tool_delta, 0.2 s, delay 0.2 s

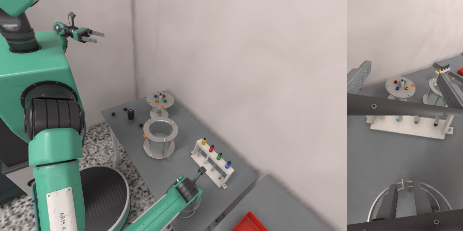R 177 761 352, 30 83 48, 85 0 -52, 26. L -412 373 1047, 100 7 -6, -6 -3 -100, 110. Base. Camera 895, 8 67 74, 99 -12 0

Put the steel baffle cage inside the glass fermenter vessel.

R500500500500500500474 L500500500500500500500 B500500500
